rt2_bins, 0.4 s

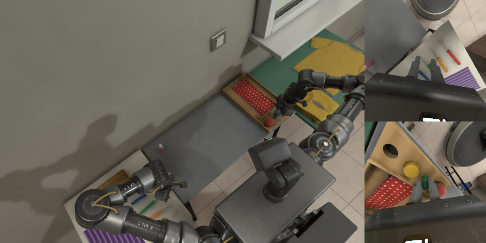R 357 -452 828, 14 26 -95, -87 50 0, 17. L 359 254 933, 0 0 -100, -59 81 0, 26. Base. Camera -7 277 2083, 46 -22 -86, -60 -79 -12

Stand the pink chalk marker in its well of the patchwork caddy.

0 128 128 139 128 128 128 186 128 128 128 128 128 128 195 128 128 128
